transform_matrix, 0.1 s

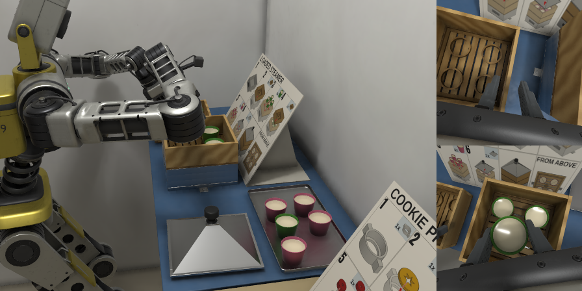R 440 -64 187, 48 12 -87, 26 -97 1, 55. L 436 140 115, 47 -12 -87, -24 -97 0, 34. Base. Camera 41 -1217 703, 34 83 -45, 93 -38 0
right matrix: 0.839 0.257 0.479 0.440 0.228 -0.966 0.119 -0.064 0.494 0.009 -0.870 0.187; gripper: 0.055
left matrix: 0.849 -0.242 0.470 0.436 -0.211 -0.970 -0.118 0.140 0.484 0.001 -0.875 0.115; gripper: 0.034
base: 0.000 0.000 0.000

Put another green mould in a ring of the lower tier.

right matrix: 0.853 0.197 0.483 0.422 0.174 -0.980 0.093 -0.028 0.492 0.005 -0.871 0.180; gripper: 0.052
left matrix: 0.849 -0.242 0.470 0.436 -0.211 -0.970 -0.119 0.140 0.485 0.002 -0.875 0.114
